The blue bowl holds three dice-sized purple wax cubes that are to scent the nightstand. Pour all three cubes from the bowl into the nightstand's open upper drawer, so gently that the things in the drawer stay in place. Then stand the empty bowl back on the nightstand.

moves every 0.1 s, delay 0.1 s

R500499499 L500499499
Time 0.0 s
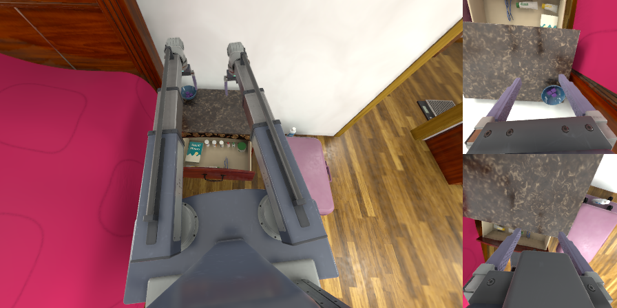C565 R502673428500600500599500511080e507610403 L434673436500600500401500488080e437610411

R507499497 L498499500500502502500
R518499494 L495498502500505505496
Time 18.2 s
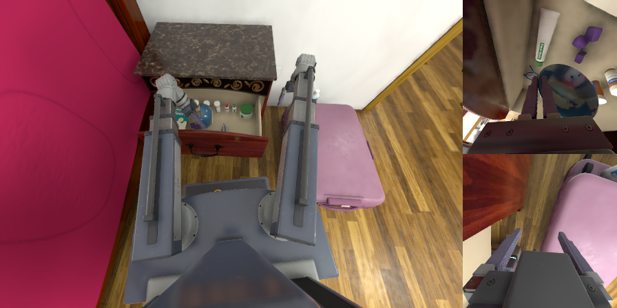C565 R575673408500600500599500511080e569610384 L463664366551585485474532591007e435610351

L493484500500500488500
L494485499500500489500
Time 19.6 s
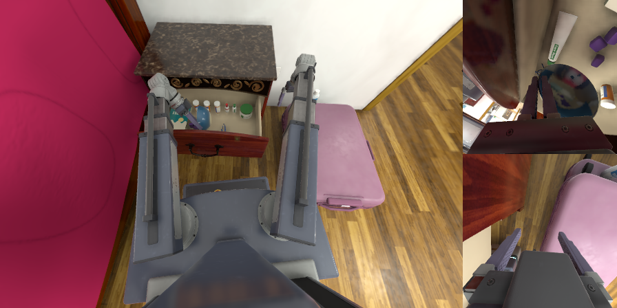C565 R575673408500600500599500511080e569610384 L462661360554580474476544587007e433610351

hold
hold
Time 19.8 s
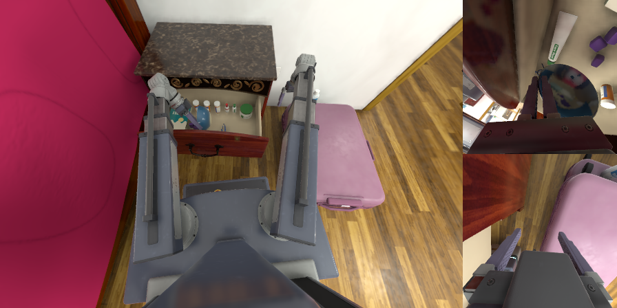C565 R575673408500600500599500511080e569610384 L462661360554580474476544587007e433610351

L501499500
hold
hold
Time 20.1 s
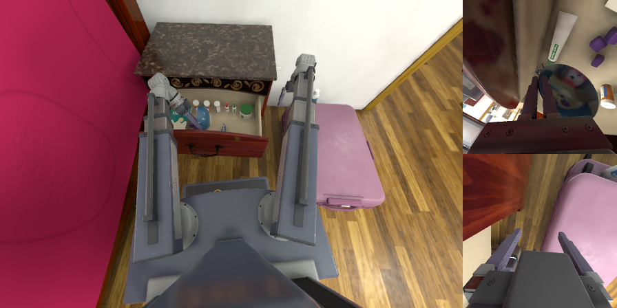C565 R575673408500600500599500511080e569610384 L462661360554580474476544587007e433610351

hold
L499498500
R500495500e500496500 L499495500e499496501
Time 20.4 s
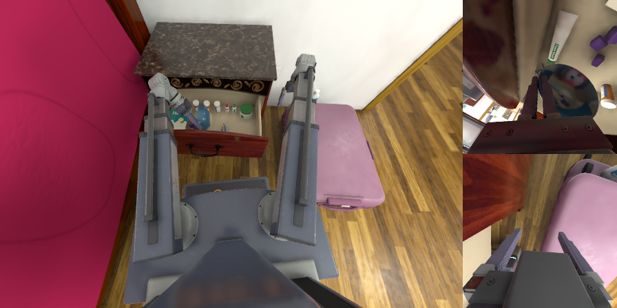C565 R575673408500600500599500511080e569610384 L462661360554580474476544587007e433610351

R500488500e500489500 L500488500e500489500
R500479500e500481499 L500479500e500481500
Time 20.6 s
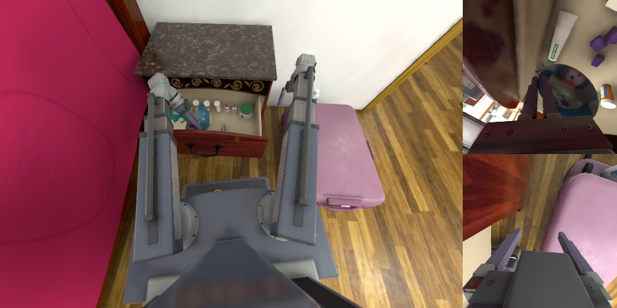C565 R575673408500600500599500511080e569610384 L462661360554580474476544587007e433610351

R500473499e500477499 L500473500e498477501
R499468499e500475499 L500468500e496475502
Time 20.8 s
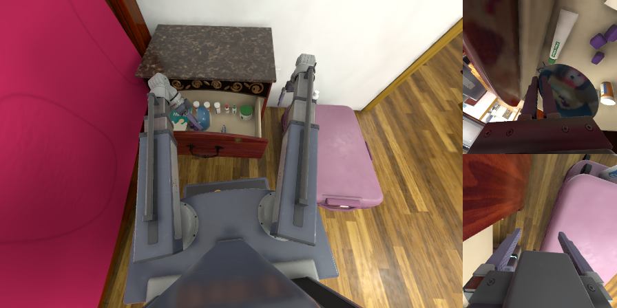C565 R575673409500600500599500511080e569609384 L462661360554580474476544587007e433609351

R499468500e500476500 L500469500e497476502
R500468500e500476500 L500470500e498476501
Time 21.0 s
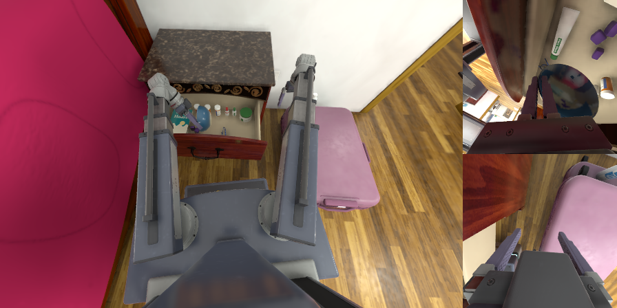C565 R575673408500600500599500511080e569609384 L462660360555579474477545586007e433609352

R500469500e500476500 L500471500e499476501
R500469500e500476500 L500471500e499476500
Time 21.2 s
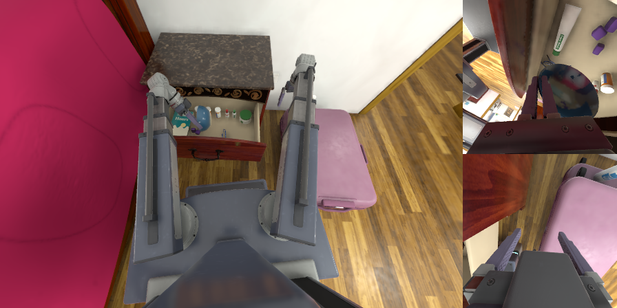C565 R575673408500600500599500511080e569609384 L462660360555579474477545586007e433609352

R500469500e500476500 L500471500e499476500
R500470500e500476500 L500473500e500476500
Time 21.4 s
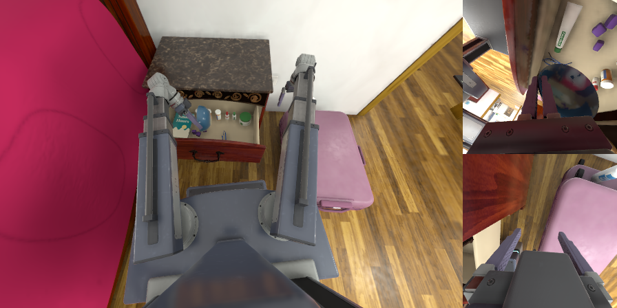C565 R575673408500600500599500511080e569609384 L462660360555579474477545586007e433609352

R500475499e500476499 L500478500e502476498
R500483499e500484499 L500486500e502484498
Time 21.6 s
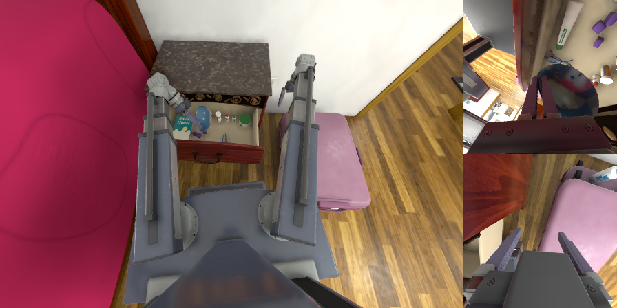C565 R575673408500600500599500511080e569609384 L462660360555579474476545586007e433609351

hold
hold
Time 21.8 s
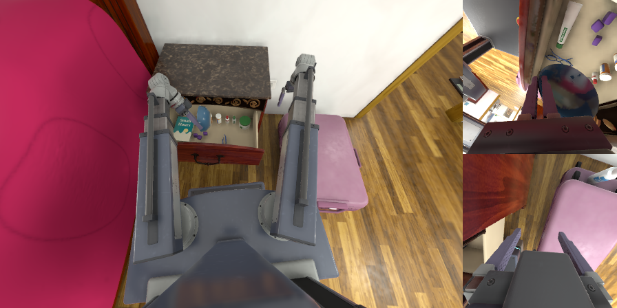C565 R575673408500600500599500511080e569610384 L462661360554580475476544587007e433610351

hold
hold
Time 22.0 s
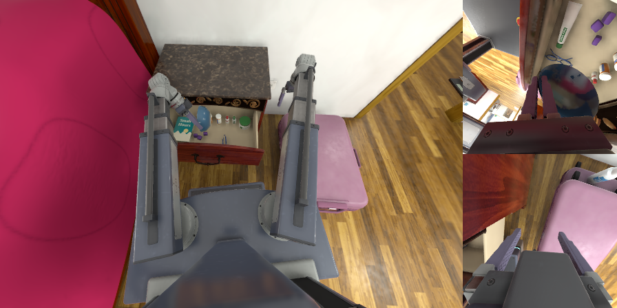C565 R575673408500600500599500511080e569610384 L462661360554580474476544587007e433610351

L502504499501500504500
L505510499501500509500
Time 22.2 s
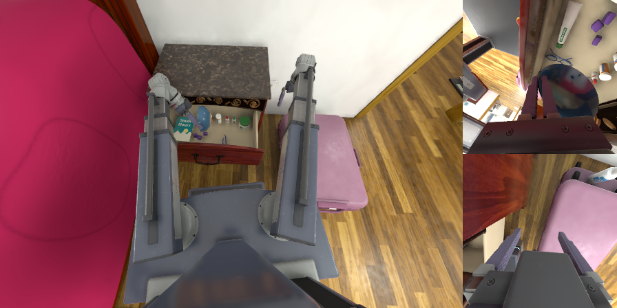C565 R575673408500600500599500511080e569610384 L462661360553581475475543587007e434610351

R500499500 L509515499501500515500
L511516500502500518500
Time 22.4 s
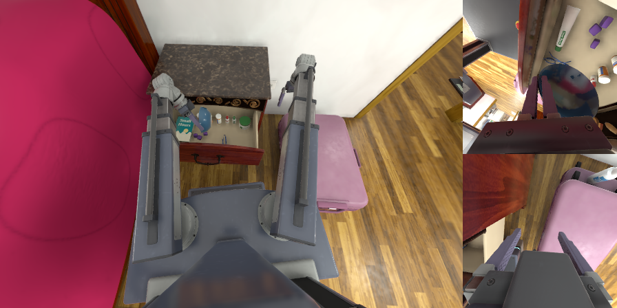C565 R575673408500600500599500511080e569610384 L464664360544586475471540587007e440610351

L512515499502500520500
L512512499502500520500
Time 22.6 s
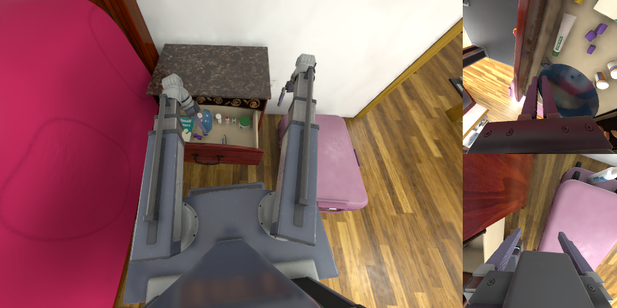C565 R575673408500600500599500511080e569610384 L466668360532591475466535587007e448610350

L512510500502500520500
L511507500502500520500
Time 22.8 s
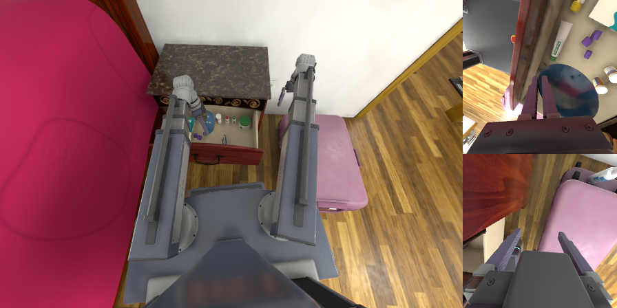C565 R575673408500600500599500511080e569610384 L469670360518595476461530587007e457610349

L511503499501500520500
L510500499501500520500
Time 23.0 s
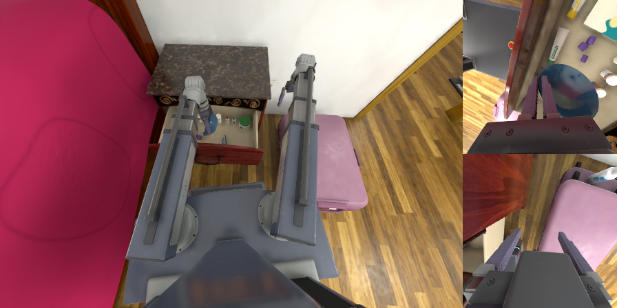C565 R575673408500600500599500511080e569610384 L472671359501597476456522587007e465610349

L510497500502501520500
L508494500502501519500
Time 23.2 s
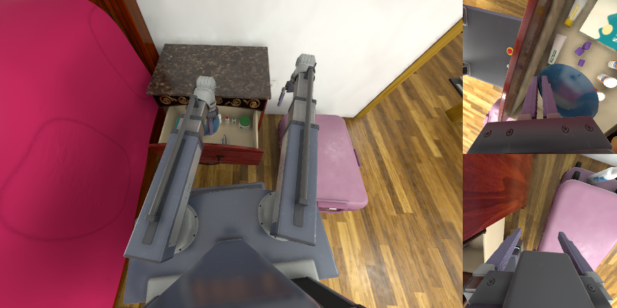C565 R575673408500600500599500511080e569610384 L473671359487596477454515588007e474610349

L507491500502500519500
L504488499502500520500
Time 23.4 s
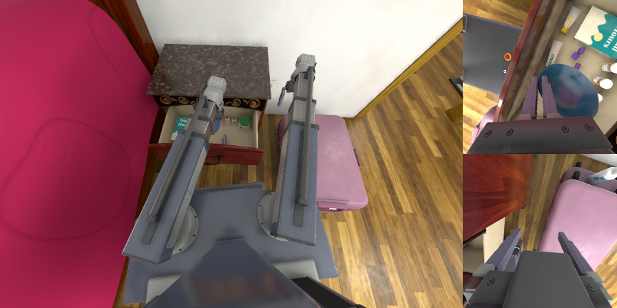C565 R575673408500600500599500511080e569610384 L474670359477595478453510588007e482610349

L498485499502501520500
L490483499501502519500
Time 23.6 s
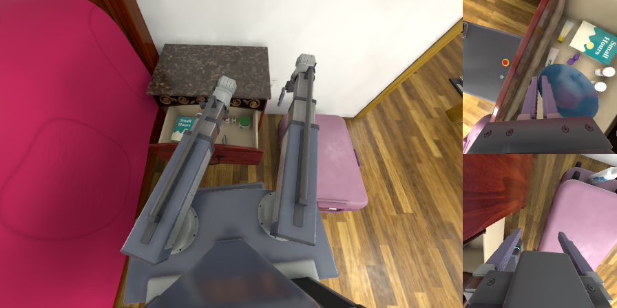C565 R575673408500600500599500511080e569610384 L474667359463591479453502588007e489610349

L479480500501504519500
L471478500502505519500
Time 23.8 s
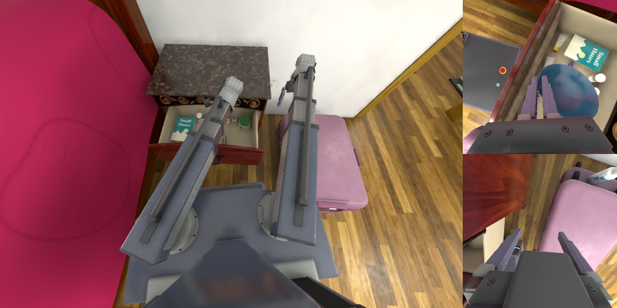C565 R575673408500600500599500511080e569610384 L471664359451585480455495589007e492610348

L463476500503506519500
L459474501503506519500
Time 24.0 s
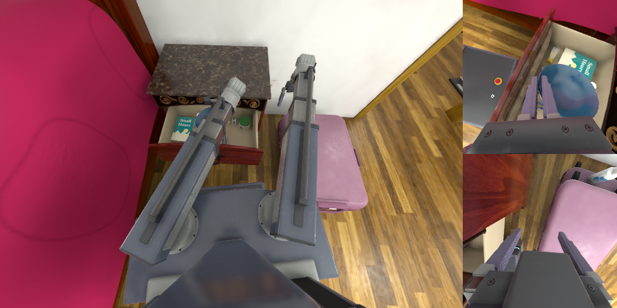C565 R575673408500600500599500511080e569610384 L464659359440578483460488591007e492610346

L456471501503506519500
L455469502503507519500
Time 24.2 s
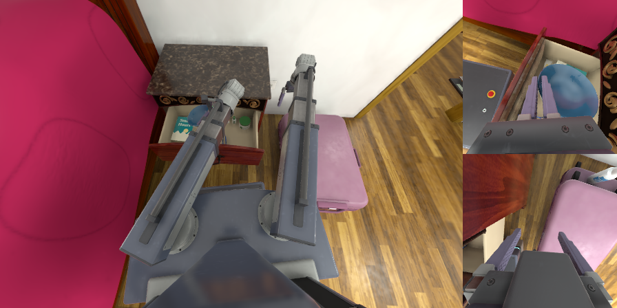C565 R575673408500600500599500511080e569610384 L455654359429569487465482592007e490610344

L455468504504507519500
L456466508505507519500
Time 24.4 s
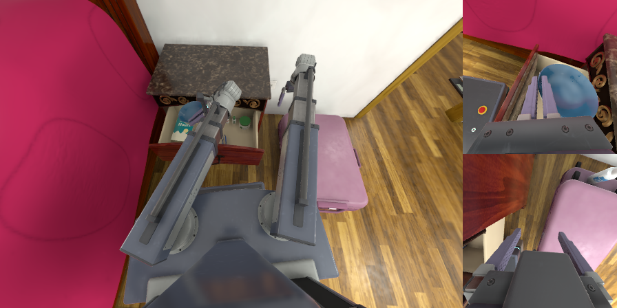C565 R575673408500600500599500511080e569610384 L446648360420560492473476593007e487610341

L456465517505507518500
L458467528505506516500
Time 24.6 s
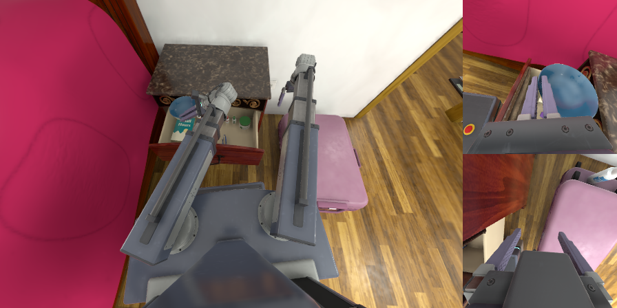C565 R575673408500600500599500511080e569610384 L437642363413550498480470593007e484610340

L463472540504505513500
L470477548503504510500
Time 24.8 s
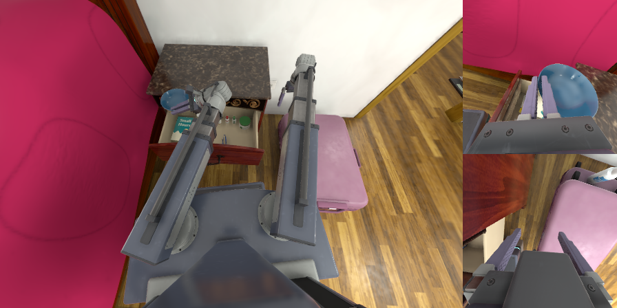C565 R575673408500600500599500511080e569610384 L429636370409541502487466593007e480610344

L478484555502503507500
L483489558502503504500
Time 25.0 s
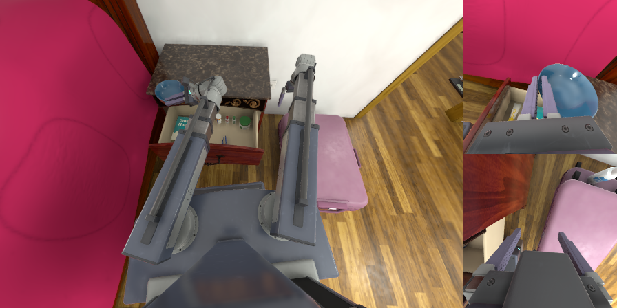C565 R575673408500600500599500511080e569610384 L424633383406535504491464593007e477610353

L488493559502502502500
L490496559
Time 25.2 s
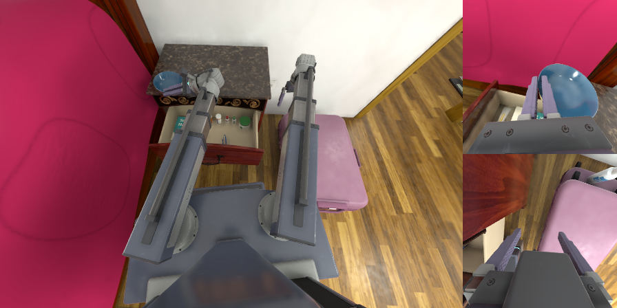C565 R575673408500600500599500511080e569610384 L421632395406534506493463593007e476610364

L492498559501501500500
L492498559
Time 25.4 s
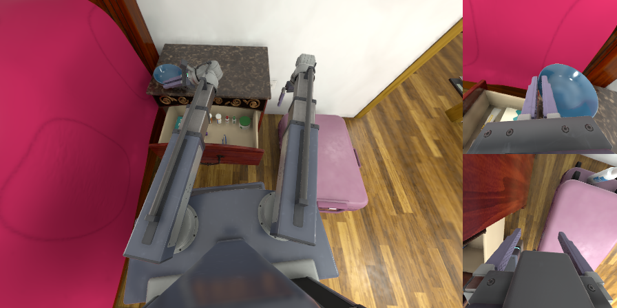C565 R575673408500600500599500511080e569610384 L420632404406534506493463593007e474610375

L493497559501502500500
L493497559
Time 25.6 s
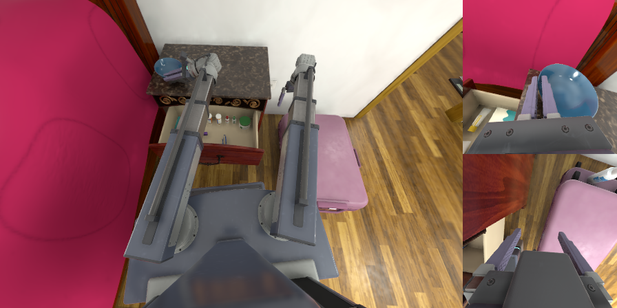C565 R575673408500600500599500511080e569610384 L418632416406533507494463593007e473610387

L492498558
L492498558500501500500
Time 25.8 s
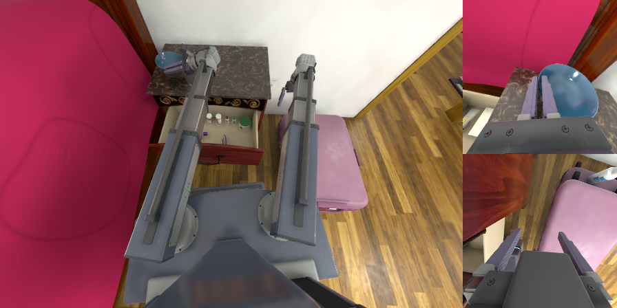C565 R575673408500600500599500511080e569610384 L416631428406533507494463593007e472610398

L492497558
L492497558
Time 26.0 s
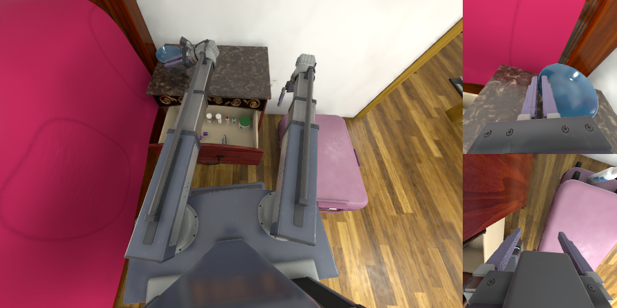C565 R575673408500600500599500511080e569610384 L414631442406533508495463593007e471610409

L493498558501501500500
L493500556501501499500
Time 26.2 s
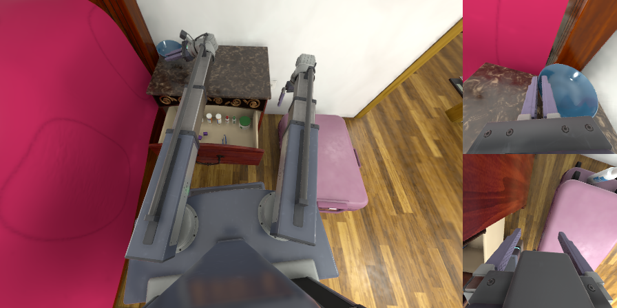C565 R575673408500600500599500511080e569610384 L413631451406533508495463593007e469610421

L494505550500501496500
L495511542498501494500
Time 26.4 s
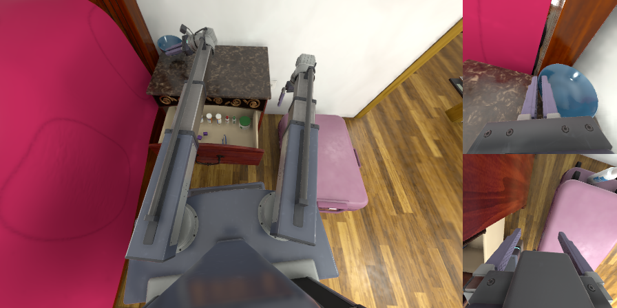C565 R575673408500600500599500511080e569610384 L412632462407534508495463593007e468610431

L497515525497501492500
L500515510497501491500
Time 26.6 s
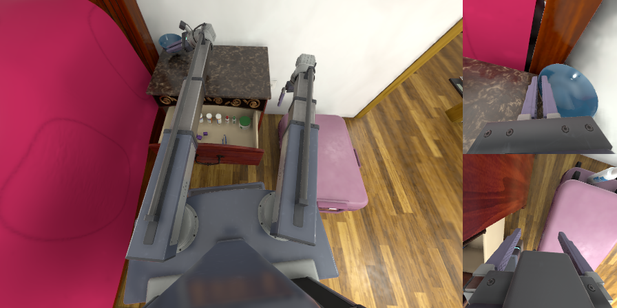C565 R575673408500600500599500511080e569610384 L411637469409541508493467594007e466610438

L501512500499500493500
L501507499499500495500
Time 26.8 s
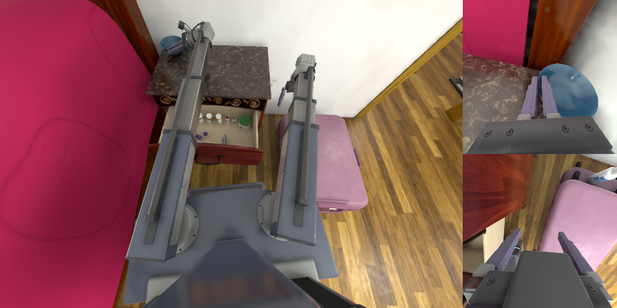C565 R575673408500600500599500511080e569610384 L411639469411545508492468594007e465610439

hold
hold
